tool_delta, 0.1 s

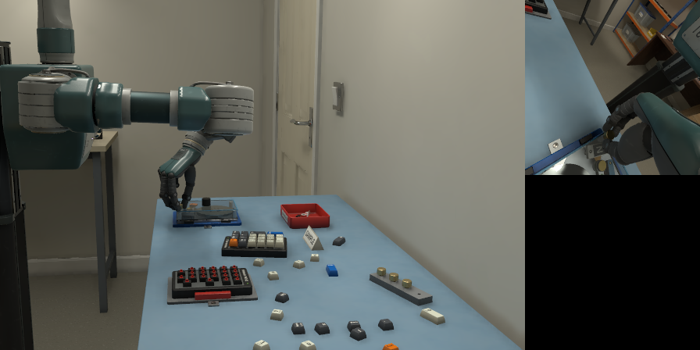R -197 343 1336, 1 100 -1, -72 0 -69, 7, tips 14 35 124, 24 57 126, 6 58 125, -10 41 58, -22 41 52. Base. Camera 1246, 0 20 98, 100 -1 0

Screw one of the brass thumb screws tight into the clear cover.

R501500501500499555493t503510497i499494498m500493497r500501499l500501499 B500500500
